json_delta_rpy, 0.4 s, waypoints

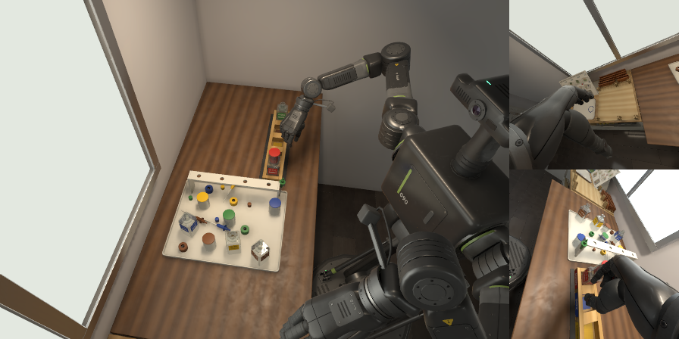R 217 -488 163, 0 -1 -100, 82 57 -1, 12, tips 15 27 124, 15 65 125, 6 43 74, -10 40 66, -21 39 59. L 477 234 561, 0 0 -100, -100 0 0, 96, tips 15 12 123, 21 -106 124, 4 -106 125, -13 -107 122, -28 -104 102. Base. Camera 618 339 1154, -17 -59 -79, -96 28 0

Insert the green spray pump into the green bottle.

{"right": {"position": {"x": 47.0, "y": 83.7, "z": -1.1}, "rotation": {"roll": 0.2, "pitch": -0.2, "yaw": 25.6}, "grip": 0.15, "thumb": {"thumb_x": -0.1, "thumb_y": -1.5, "thumb_z": 0.5}, "index": {"index_x": -1.0, "index_y": 2.5, "index_z": 0.6}, "middle": {"middle_x": 0.2, "middle_y": 0.1, "middle_z": 0.3}, "ring": {"ring_x": 0.0, "ring_y": -0.7, "ring_z": 0.7}, "little": {"little_x": -0.6, "little_y": 0.1, "little_z": -0.4}}, "left": {"position": {"x": 0.3, "y": 0.1, "z": -0.2}, "rotation": {"roll": 0.0, "pitch": 0.1, "yaw": 0.0}}, "base": {"forward": -0.2, "left": 0.0, "turn_left": 0.0}}
